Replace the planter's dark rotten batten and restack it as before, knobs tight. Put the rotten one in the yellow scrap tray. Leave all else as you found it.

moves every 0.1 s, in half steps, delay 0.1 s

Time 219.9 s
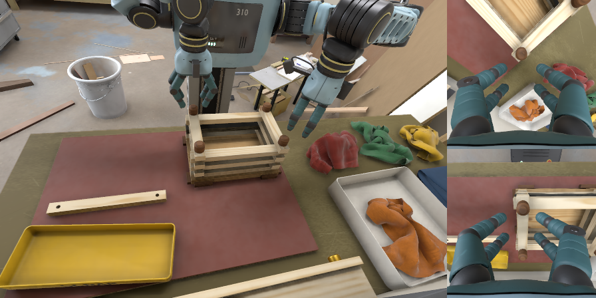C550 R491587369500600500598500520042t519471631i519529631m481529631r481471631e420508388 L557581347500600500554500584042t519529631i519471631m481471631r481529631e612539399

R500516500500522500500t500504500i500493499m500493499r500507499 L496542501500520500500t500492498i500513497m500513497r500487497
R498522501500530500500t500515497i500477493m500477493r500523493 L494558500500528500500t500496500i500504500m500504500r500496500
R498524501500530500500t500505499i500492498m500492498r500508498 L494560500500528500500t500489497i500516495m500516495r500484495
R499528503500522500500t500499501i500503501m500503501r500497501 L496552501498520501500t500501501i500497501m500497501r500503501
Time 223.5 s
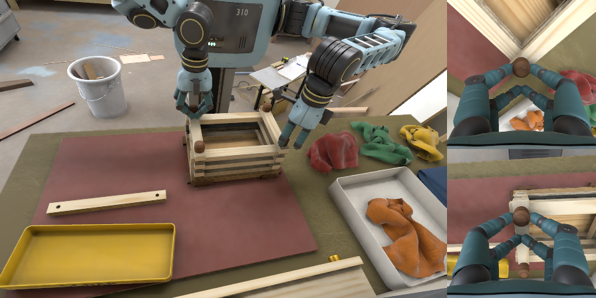C550 R492598369500600500597500523020t519482631i519518631m481506626r481494626e424510384 L557598348500600500549500587020t518518631i519481631m481494627r481506627e614547399

R518498517500360500500 L501498527500360500500
R516498522500358500500 L496498527501358502500
R511498526500360500500e497526480 L492498526501358502500
R505498526500360500500e492524484 L487498523501360502500
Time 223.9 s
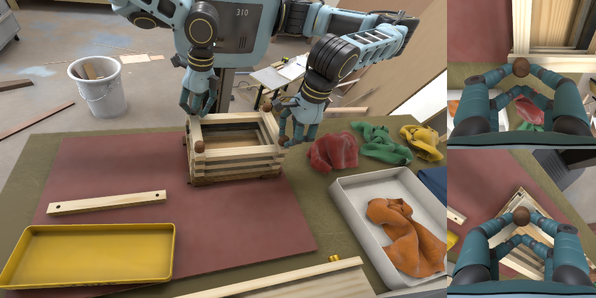C550 R495598371500600500549500587020t519482631i519518631m481506626r481494626e424515379 L558598352500600500470500595020t518517630i519481631m481494627r481506627e616545401

R501498527500360500500e489524487 L482498521500360500500
R494498527500358500500e485528488 L478498516500358500500
R489498525500358500500e480530490 L477498512500358500500
R484498522500358500500e477530493 L475498506500358500500
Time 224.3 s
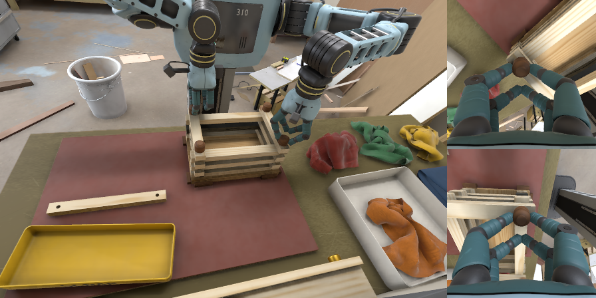C550 R495598375500600500465500594020t519482631i519518631m481506626r481494626e422520376 L555598355500600500408500539020t519517630i519481631m481494627r481506627e616543401

R481498519500360500500e475530496 L475498500500358500500
R477498514500360500500e474532498 L475498496500358500500
R476498510500358500500e468534500 L476498491500360500500
R476498504500358500500e471532501 L481498487498360501500e478482486
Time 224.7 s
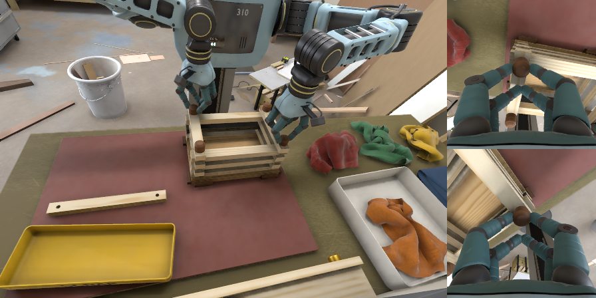C550 R492598378500600500406500534020t519482631i519518631m481506626r481494626e418525376 L551598354500600500411500454020t519517630i519481631m481494627r481506627e613541399

R475498500500358500500e473530503 L484498484498358501500e478482491
R477498495500360500500e476528504 L487498481498358501500
R478498491500360500500e479526505 L493498479501358502500
R482498485500358500500 L497498480500358500500
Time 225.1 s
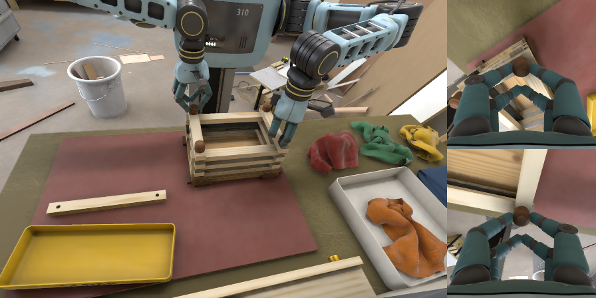C550 R488598377500600500413500450020t519482631i519518631m481506626r481494626e413530376 L548598351500600500477500403020t519518631i519481631m481494627r481506627e609538397

R485498482498358501500 L504498480500358500500
R491498480500358500500 L508498480500358500500
R497498478500358500500e498518494 L513498483498358501500
R503498478500358500500e504512492 L517498488498358501500
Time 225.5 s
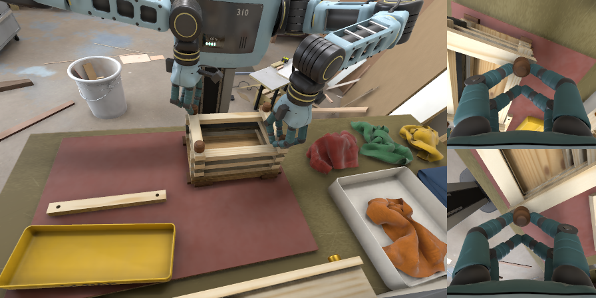C550 R486598374500600500482500402020t519482631i519518631m481506626r481494626e410535376 L549598347500600500559500419020t519518631i519482631m481494627r481506627e607536396

R507498478499358498500e508510491 L520498491500358500500
R513498483499360498500e513510487 L522498497500358500500
R518498485500360500500e520508483 L522498501500358500500
R518498490498384501500 L518498504500384500500
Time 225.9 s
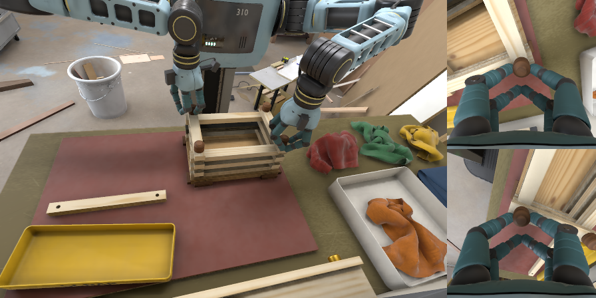C550 R487598370500600500563500422020t519482631i519518631m481506626r481494626e411537375 L552598345500600500600500493020t519518631i519482631m481494627r481506627e608534398

R513498496500430500500 L512498504500430500500
R506498500
hold
hold
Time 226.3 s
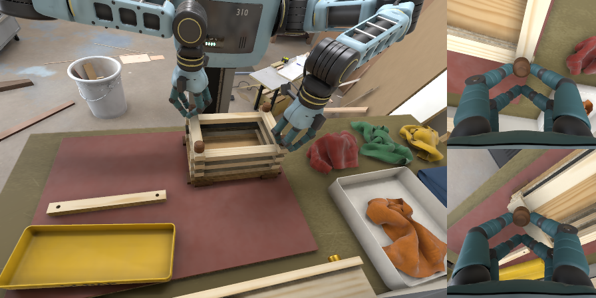C550 R489598369500600500593500464020t519482631i519518631m481506626r481494626e413538373 L555598346500600500590500544020t518518631i519482631m481494627r481506627e609533399

hold
Rt500509498i500487496m500495498r500505498 Lt500492497i500513495m500506497r500494497
Rt500499500i500499500m500501500r500501500 Lt500501500i500501500m500499500r500499500
Rt500498500i500502500m500502500r500498500 Lt500502500i500498500m500498500r500502500
R501500502500508500500t500496500i500504500m500504500r500496500 L499498503500506500500t500504500i500496500m500496500r500504500
R495500504500532500500t500494499i500507499m500510501r500489501 L496500499500532500500t500506500i500493500m500490502r500511502e494498496
R490500508500562500500t500494500i500505500m500513503r500487503 L489500499500564500500t500506500m500487503r500513503
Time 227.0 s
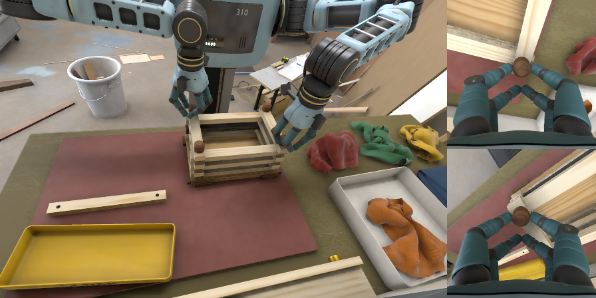C550 R489598369500600500593500463025t519479631i519520631m481508627r481492627e413538373 L555598346500600500590500543025t518521631i519479631m481492627r481508627e609532399

R486498513498596501500t500497500i500503500m500512503r500487503 L483500499500596500500t500502500i500497500m500487503r500513503
R484498516498618501500t500501500m500509503r500491503e486490513 L480498503500618500500m500491502r500509502
R487498519500630500500t500501500m500506502r500494502e488484515 L479498505500630500500i500501500m500494501r500506501
R491500522500634500500t500501500 L478500510500634500500
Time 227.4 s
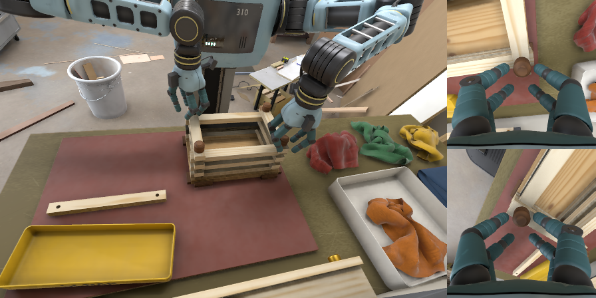C550 R487598370500600500564500423034t519474631i519525631m481521630r481479630e411537375 L552598345500600500600500494034t518525631i519475631m481479630r481521630e608533398

R496498525500636500500 L482500515500636500500m500498501
R500498525500636500500 L485500518500636500500
R506498523500636500500r500499500e507482502 L488498521500636500500r500501501e504510501
R510500522500636500500e513476500 L491500524500634500500e507508502
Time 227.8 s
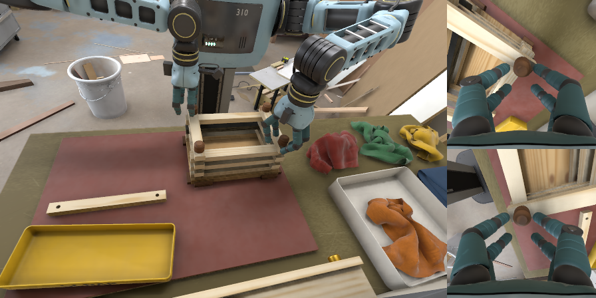C550 R486598374500600500487500401034t519475631i519525631m481524631r481476631e410535376 L549598347500600500563500422033t518525631i519475631m481476631r481524630e607536396

R513500521500636500500e518474498 L496498525500634500500e510508505
R517500518500636500500e521474495 L502498525500636500500e513512506
R520500514500636500500e524474496 L506500523500636500500e516514509
R522498509500636500500e528472495 L510500522500636500500e518514511
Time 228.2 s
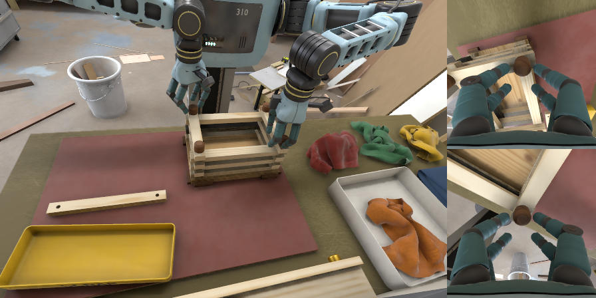C550 R488598377500600500418500443034t519475631i519525631m481524631r481476631e413531376 L548598351500600500485500401033t518525631i519475631m481476631r481524631e609538397

R523498505500636500500e528472497 L515500520500634500500e518514511
R523498499500636500500e528472497 L518498517500634500500e519514513
R521500495500636500500e527474499 L519500513500636500500e516514511
R520500491500636500500e525474500 L520500508500636500500e516514511
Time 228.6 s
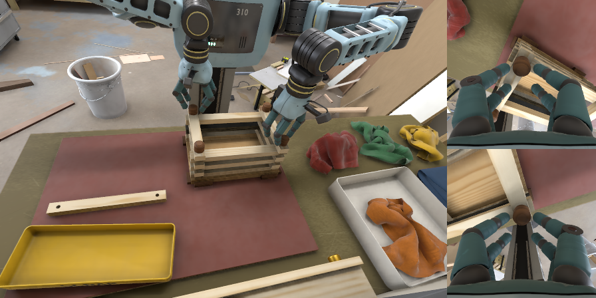C550 R492598378500600500403500523034t519475631i519525631m481524631r481476631e417525376 L550598354500600500417500444033t518525631i519475631m481476631r481524631e612540399

R516498486498634501500e524474502 L522498503500636500500e514514510
R513498483500634500500e521474506 L523498501500636500500e511514509
R509498482500634500500 L521500495500636500500e508512506
R504498482500636500500 L518500492500636500500
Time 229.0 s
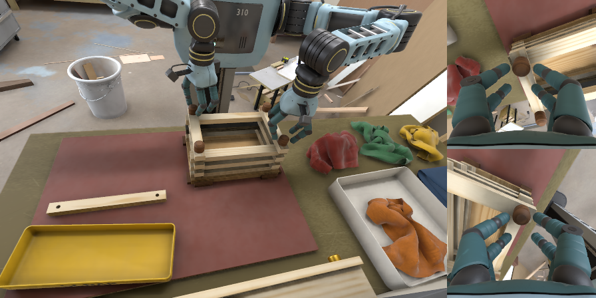C550 R495598376500600500451500587034t519475631i519525631m481524631r481476631e422521376 L554598355500600500403500524033t518525631i519475631m481476631r481524631e615543401

R500500481498636501500 L514498487500636500500
R495500479498636501500 L511498484499636498500
R489500480500636500500e506474517 L508500480499634498500
R486498484500636500500 L504500480500636500500
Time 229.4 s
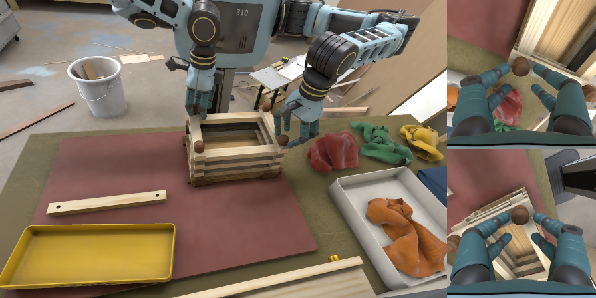C550 R495598372500600500532500595034t519475631i519525631m481524631r481476631e424516378 L557598353500600500453500588033t518525631i519475631m481476631r481524631e616545402

R482498489500634500500 L498500482500636500500
R480498492498626501500 L494498483500628500500e487502487
R486498496500588500500 L494498489498590501500
R493500498500546500500
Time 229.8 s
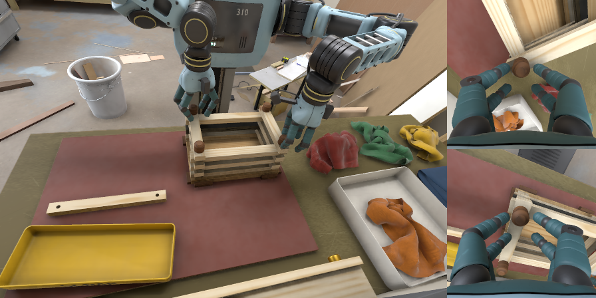C550 R493598369500600500591500541034t519475631i519525631m481524631r481476631e424511382 L557598349500600500532500595033t518525631i519475631m481476631r481524631e614546400

R498500501500514500500
R499500503
hold
Rt500506500i500494500m500495500r500506500 Lt500494500i500506500m500506500r500494500
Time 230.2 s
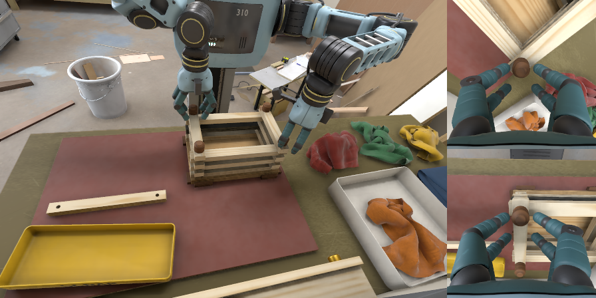C550 R492598369500600500598500522034t519475631i519525631m481524631r481476631e424511383 L557598348499600500550500586033t518525631i519475631m481476631r481524631e614546399

Rt500511500i500489500r500510500 Lt500489500i500510500
Rt500505500i500493500m500495500r500505500 Lt500493500i500505500r500494500
Rt500499500i500495500m500495500r500505500 Lt500495500i500500499m500506500r500494500
Rt500499499i500500499m500495500r500504500 Lt500498499i500503499m500501499r500498499
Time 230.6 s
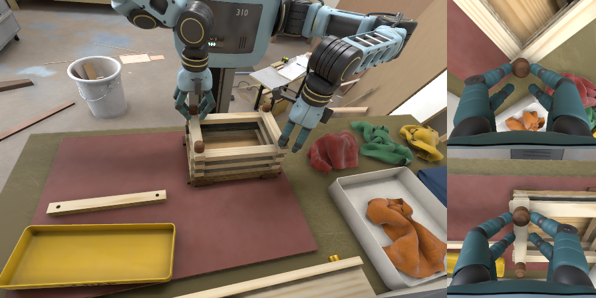C550 R491598369500600500597500522023t519480632i519519632m481519631r481482631e424511383 L557598348499600500550500587023t518519632i519479632m481481631r481519631e614546399

Rt500502499i500498499m500499500r500501500 Lt500492497i500513496m500510496r500490496
Rt500510498i500489497m500492497r500509497 Lt500487495i500522492m500517493r500483493
Rt500515495i500480493m500484493r500517493 Lt500483493i500527488m500522490r500478490
R501498502500496500500t500518493i500475489m500478490r500522489 L501498502499496498500m500516492r500484492
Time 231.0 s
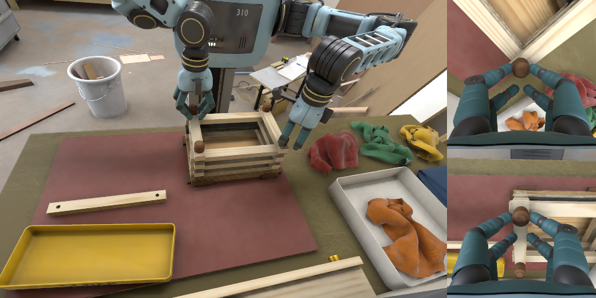C550 R491598369500600500597500522022t519481631i519518631m481514630r481487630e424511383 L557598348499600500550500587020t518517631i519481631m481492627r481507627e614546399

R506498504500470500500i500475488m500484492r500516491 L504498505500470500500t500483493i500526488m500511494
R510498505500438500500t500518493i500474488m500488494 L506498511500438500500
R516498509500404500500r500511494 L506498517500404500500
R517498513500382500500e503520478 L503498520500382500500
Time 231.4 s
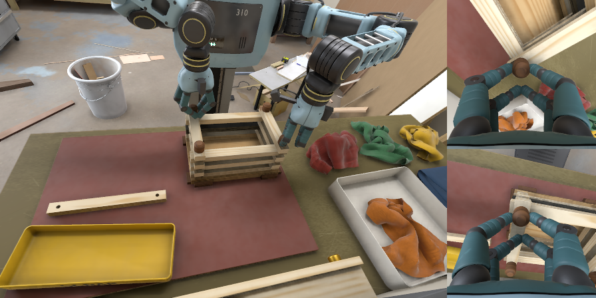C550 R492598369500600500590500544020t519482631i519518631m481506627r481495627e424512382 L557598349500600500529500596020t518517631i519481631m481494627r481505627e615546400

R517498518500370500500 L499498523500368500500
R513498521500366500500 L496498525500364500500
R508498525500364500500 L491498522500364500500e501488504
R504498524499364498500 L486498522501364502500e499484503
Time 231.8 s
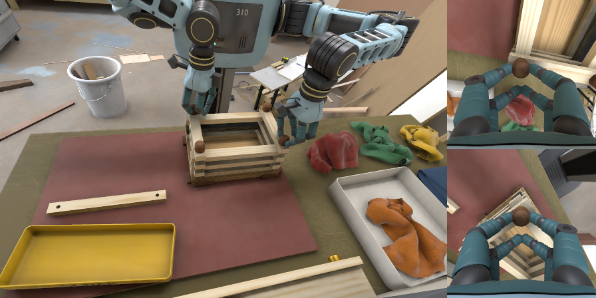C550 R495598372500600500532500595020t519482631i519518631m481506627r481495627e424516378 L557598352500600500453500588020t518517631i519481631m481494627r481505627e616545401

R498498526499364498500 L483498518501364502500
R496498525500366500500 L480498515500364500500
R491498524500366500500e485524492 L478498510500364500500
R487498519500364500500e482524496 L477498506500364500500
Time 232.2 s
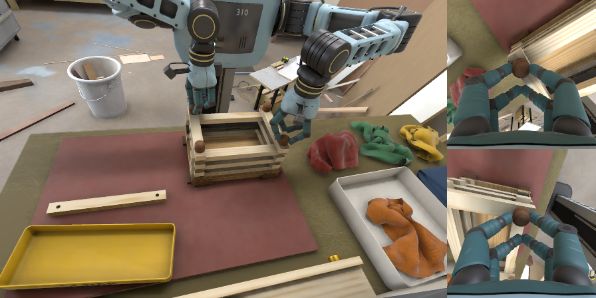C550 R495598376500600500451500587020t519482631i519518631m481506627r481495627e422521376 L554598355500600500403500524020t519517631i519481631m481494627r481505627e615543401

R482498517500364500500e476526498 L477498501501364502500
R479498513500364500500e474528498 L478498497501364502500
R478498510500364500500e473530501 L478498493500364500500
R477498506500364500500e473530503 L482498489500364500500
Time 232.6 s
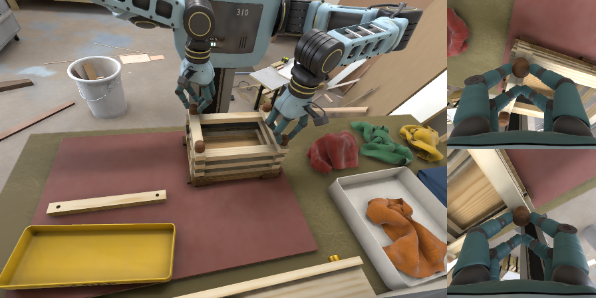C550 R492598378500600500403500523020t519482631i519518631m481506627r481495627e418525375 L550598354500600500417500444020t519517631i519481631m481494627r481505627e613541399

R477498499500364500500e473530503 L485498486500364500500
R477500495500364500500e475530502 L489498485498364501500
R480498492500364500500e477530501 L492498484498366501500
R483498487500364500500e480526503 L496498482500364500500
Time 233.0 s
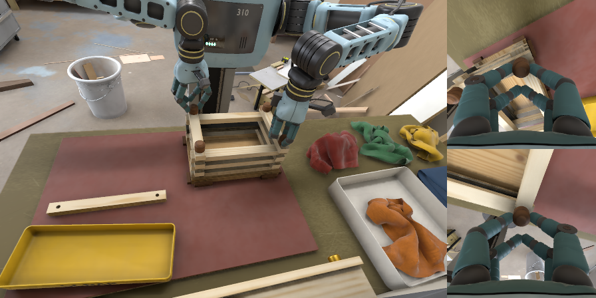C550 R488598377500600500418500443020t519482631i519518631m481506627r481495627e413530376 L549598351500600500486500401020t519517631i519481631m481494627r481505627e610538397

R486498484500364500500e485522501 L500498481500364500500
R490498482500364500500e489518499 L504498482500364500500
R495500480500364500500e496516495 L509498484500364500500
R500500481500364500500e502514493 L513498487498364501500
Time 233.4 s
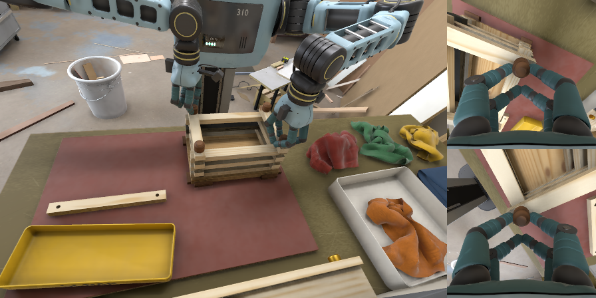C550 R486598374500600500487500401020t519482631i519518631m481506627r481495627e410534376 L550598347500600500563500422020t519517631i519481631m481494627r481505627e608536396

R506498481500364500500 L516498492498364501500
R509498482500364500500 L520498495500364500500
R514500485500364500500 L519498500500364500500e503484509
R515500489500372500500 L518498504500370500500e504482511
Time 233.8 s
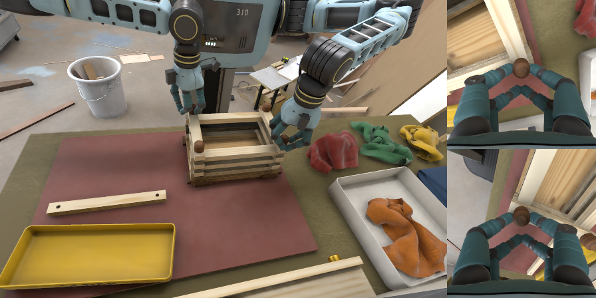C550 R487598370500600500564500423020t519482631i519518631m481506627r481495627e411537375 L553598346500600500600500494020t518517631i519481631m481494627r481505627e608534398

R513498494500410500500 L512498504500410500500
R506498498500454500500 L508498504500454500500
R503498501
hold
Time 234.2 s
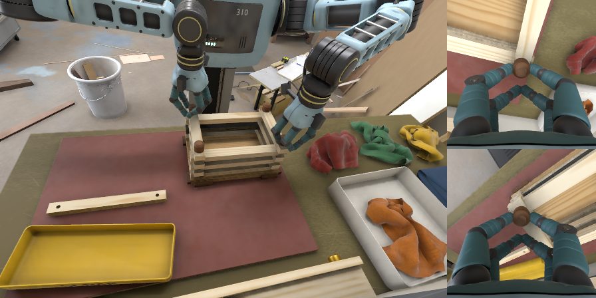C550 R489598369500600500593500464020t519482631i519518631m481506627r481495627e413539373 L555598346500600500590500543020t518517631i519481631m481494627r481505627e609532399

hold
Rt500513496i500479492m500491496r500509496 Lt500487495i500520492m500508496r500492496
Rt500504499i500493498m500497499r500503499 Lt500495499i500507498m500503499r500497499
R501500502500502500500t500499500i500501500m500501500r500499500 Lt500501500i500499500m500499500r500501500
R499500503500508500500t500497500i500503500m500503500r500497500 L498498501500506500500t500503500i500497500m500497500r500503500
R495500504500532500500t500496500i500505500m500505500r500495500 L496500499500532500500t500505500i500495500m500495500r500505500
R492500507500562500500t500493500i500507500m500512502r500487502e490492508 L489500498500562500500t500507499i500493499m500488502r500512502
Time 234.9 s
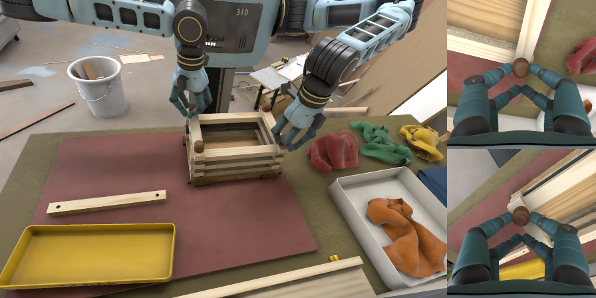C550 R489598369500600500593500463024t519480631i519520632m481508628r481493627e413539373 L555598346500600500590500543024t518519631i519479631m481492627r481507627e609532399

R487500511500596500500i500505500m500513503r500486503e487488513 L485500499500596500500t500505500i500496500m500487503r500514503
R484498516500618500500t500499500i500502500m500512503r500487503e488486515 L479498501500618500500t500502500i500499500m500488503r500512503
R487498519500630500500e487488513 L479498507500630500500r500508502
R491498522500634500500r500495501e491488510 L478498510500634500500m500495501r500505501
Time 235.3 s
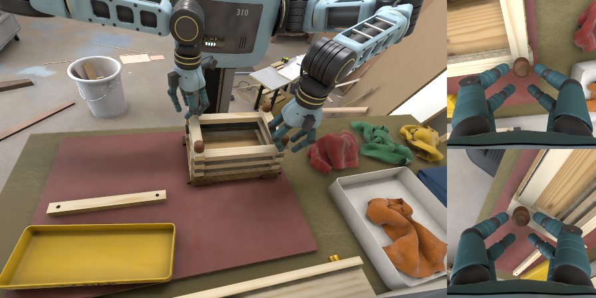C550 R487598370500600500563500423036t519473631i519525632m481520630r481481630e411537375 L553598345500600500600500494035t518525631i519474631m481481629r481519630e608534398

R496500525500636500500m500502501e496488508 L482500515498636501500m500497501r500503501
R500500525500636500500e504484505 L485500518500636500500
R506500523500636500500m500501500e507482502 L488500521500636500500
R510498522500634500500m500501500e513480500 L491498524500634500500
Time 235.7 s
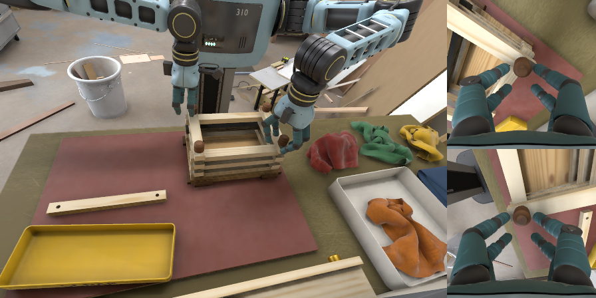C550 R486598374500600500486500401034t519475631i519525632m481524631r481476631e410535376 L549598347500600500563500422034t518525631i519475631m481476631r481524631e608536396

R513498521500634500500e516478497 L498500524500634500500
R517498518500634500500e520478495 L502498525500634500500
R521498512500636500500e523474494 L506498523500636500500
R522500509500636500500e528472495 L510500522500636500500
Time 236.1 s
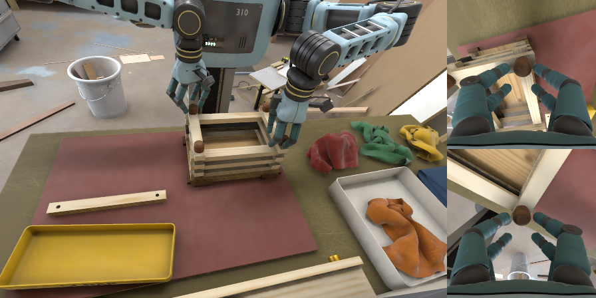C550 R488598377500600500418500443033t519476631i519525632m481524631r481476631e412531376 L548598351500600500485500401033t518525631i519475631m481476631r481524631e609538397

R523500505500636500500e528472497 L515500518500636500500
R523500501500636500500e528472497 L517500518500634500500
R521498495500636500500e527474499 L519500513500634500500
R518498492500636500500e523474501 L520498510500636500500
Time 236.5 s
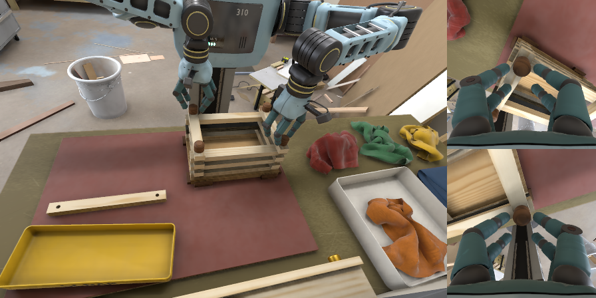C550 R492598378500600500403500523033t519476631i519525632m481524631r481476631e417526375 L550598354500600500417500444033t518525631i519475631m481476631r481524631e612540399

R516498486498636501500e522474503 L522498503500636500500
R513500483500636500500e521474506 L523500501500636500500
R509500482500634500500e517474507 L521500495500634500500
R504500482500634500500e514474510 L518498492500634500500
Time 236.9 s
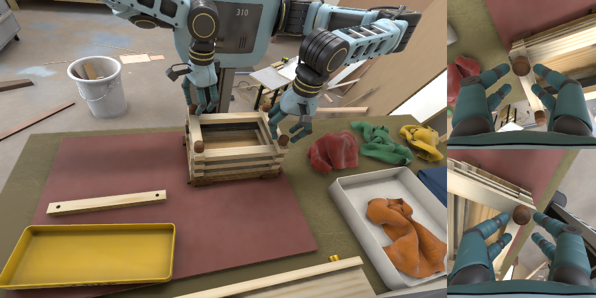C550 R495598376500600500451500587033t519476631i519525632m481524631r481476631e422521376 L554598355500600500403500524033t518525631i519475631m481476631r481524631e615543401

R500498481498634501500 L514498487499636498500
R495498479498636501500 L511500484499636498500
R489498480500636500500 L508500480500636500500
R486500484500636500500 L504500480500636500500e492508490
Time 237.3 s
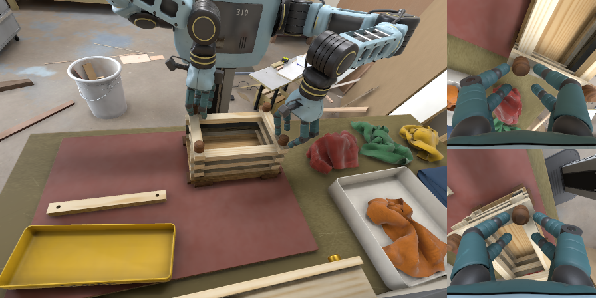C550 R495598372500600500532500595033t519476631i519525632m481524631r481476631e424516378 L557598353500600500452500588033t518525631i519475631m481476631r481524631e616545401

R484500489500634500500 L499498479500636500500e490502489
R480498492500626500500 L494498483498628501500
R486498496500588500500 L494498489500588500500
R492498501500546500500 L496500495499544498500
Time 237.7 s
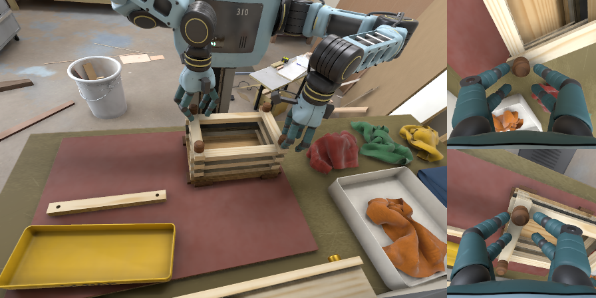C550 R493598369500600500591500542033t519476631i519525632m481524631r481476631e423512382 L557598349500600500532500595033t518525631i519475631m481476631r481524631e615546400

L498500501499514498500
hold
hold
Rt500505500i500494499m500494500r500505500 Lt500494500i500506500m500505500r500494500
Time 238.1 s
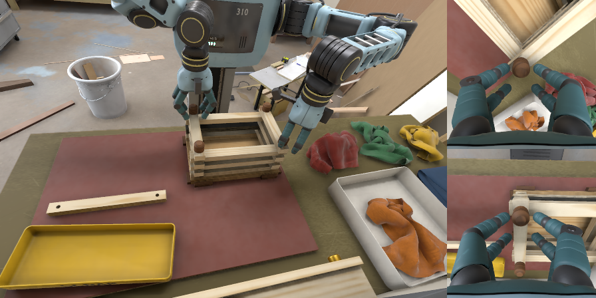C550 R492598369500600500597500522033t519476631i519525632m481524631r481476631e423511383 L557598348500600500550500587033t518525631i519475631m481476631r481524631e614546399

Rm500490500r500510500 Lt500498500i500502500m500502500r500498500
Rt500505500i500494500m500495500 Lt500494498i500510497m500510497r500490497
Rt500501500i500495500m500495500r500504500 Lt500495500i500505500m500505500r500495500
Ri500495500m500496500r500503500 Lt500496500i500499500
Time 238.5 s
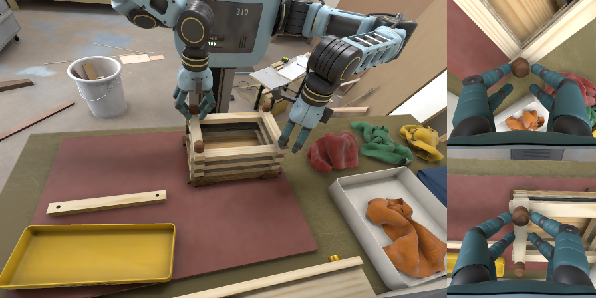C550 R492598369500600500597500523025t519479631i519520631m481518631r481483631e423511383 L557598348500600500550500587026t518521631i519478631m481479631r481521631e614546399

Rt500505498i500495498m500494498r500504498 L501498502t500502501m500502501r500498501
R501500502t500511496i500486495m500486495r500513495 Li500499500m500503501r500497501
Rt500517493i500478490m500480490r500520490 Lt500495499i500510498m500507498r500493498
Rt500517493i500477489m500481490r500519490 Lt500487496i500519494m500515494r500485494
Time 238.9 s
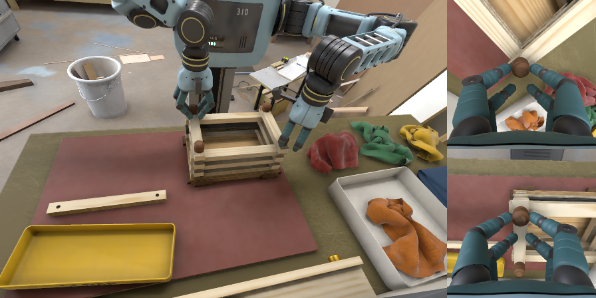C550 R492598369500600500597500523022t519480631i519518631m481512630r481488629e423511383 L557598348500600500550500587026t518520631i519478631m481484631r481516631e614546399

Rt500517494i500476489m500487493r500514493 Lt500482493i500526489m500521489r500479489
R501498502498494501500 L501500504500494500500r500483491
R505498503498470501500 L503500508500470500500t500483493i500525489m500512493r500487493
R510498505500438500500 L504498511500438500500t500484494m500512494
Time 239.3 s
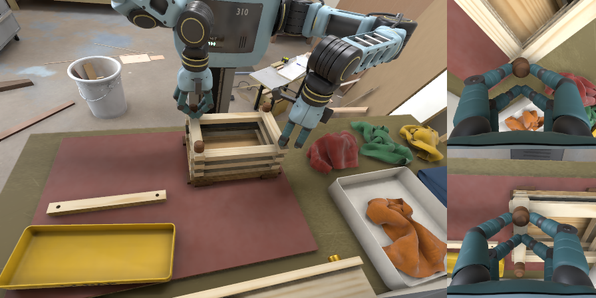C550 R492598369500600500597500524020t519481630i519517631m481506627r481495627e423511383 L557598348500600500549500587020t518517630i519481631m481494627r481505627e614546399

R515498508500406500500e505518484 L506498517500404500500
R517498513500382500500e504522480 L503498522500382500500e510492511
R517498518500370500500e502524480 L499498523500370500500e510490511
R513498521500366500500e499526479 L496498525500366500500e505488509
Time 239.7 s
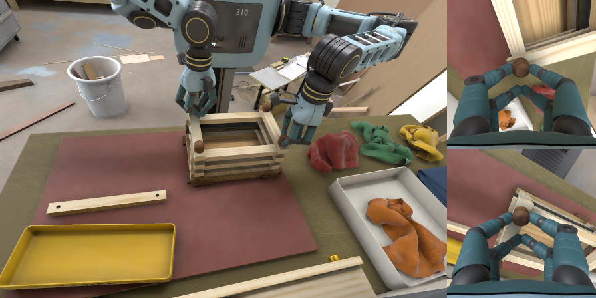C550 R494598370500600500574500567020t519481630i519517631m481506627r481495627e424514380 L557598350500600500502500600020t518517630i519481631m481494627r481505627e615546400

R508498523500366500500e495526480 L491498522500364500500e501490504
R504498524500364500500e492526484 L486498520500364500500e498490501
R498498526500364500500e489526487 L482498517498364501500e495490497
R494498525500364500500e486528490 L479498513498364501500e492490494
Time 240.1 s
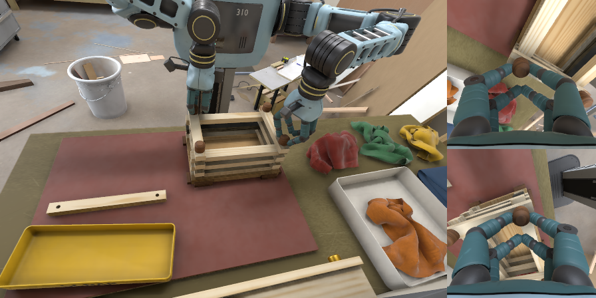C550 R495598373500600500501500600020t519482631i519517631m481506627r481495627e423518377 L556598354500600500428500569020t518517630i519481631m481494627r481505627e616544402

R491498522500364500500e482528491 L478498510500364500500e489488491
R486498520500364500500e480528492 L477498506501364502500e484488491
R482498517500364500500e477528495 L477498501501364502500
R481498513500366500500e476528498 L478498497500364500500
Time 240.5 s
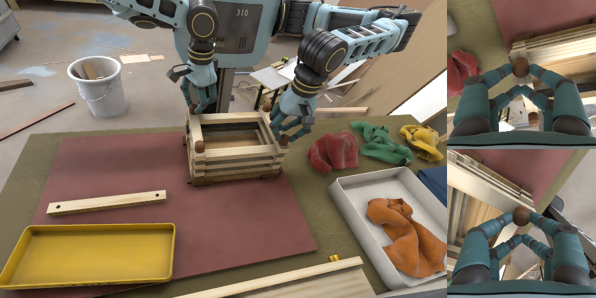C550 R494598377500600500426500568020t519482630i519518631m481506627r481495627e420523376 L553598355500600500400500493020t518517630i519481631m481494627r481505627e614542400

R480498509500366500500e475530500 L480498492500366500500
R479498505500364500500e473530503 L481498487498366501500
R477498499500364500500e472532503 L487498486498364501500
R477500495500364500500e476528504 L490498482500364500500
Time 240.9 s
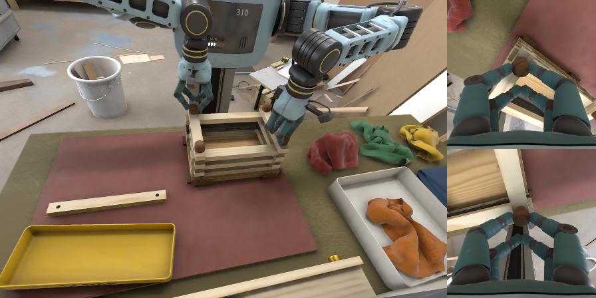C550 R490597378500600500400500492020t519482630i519518631m481506627r481495627e415528376 L549598353500600500438500422020t518517630i519481631m481494627r481505627e611539398

R480498492500364500500e478526503 L494498481500364500500
R483498487500364500500e482524502 L498498482500364500500
R486498484500364500500e487524500 L502498482498364501500
R490498482500364500500e493520498 L507498483498364501500
